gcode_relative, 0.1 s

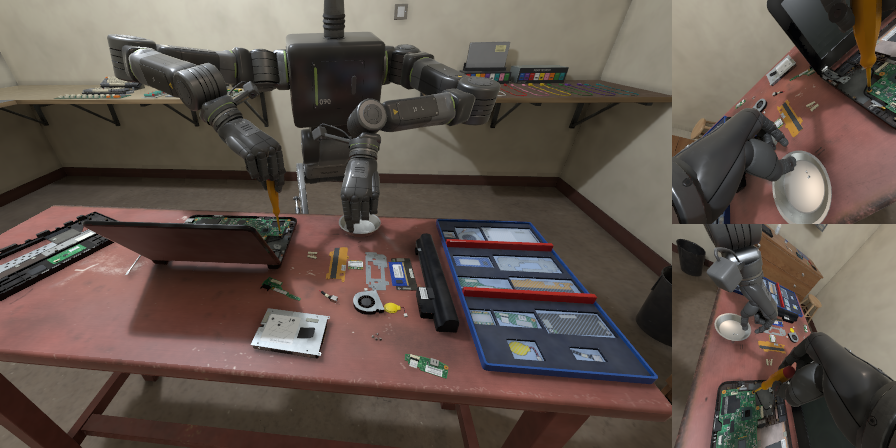R 521 -209 137, 3 12 -99, 68 72 11, 8, tips 15 30 124, 15 60 126, 7 45 63, -10 43 56, -22 41 51. L 550 -47 43, 0 0 -100, -94 34 0, 9, tips 15 -30 125, 15 -64 126, 6 -43 75, -10 -40 66, -21 -39 60. Base. Camera 1098 -165 399, -83 12 -54, 16 99 -2

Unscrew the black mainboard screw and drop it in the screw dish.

T1 G91 G1 X-0.6 Y0.2 Z0.2 A-0.1 B0.5 C9.2 S0.0
T2 G91 G1 X0.0 Y0.0 Z0.0 A0.0 B0.0 C0.0 S9.3
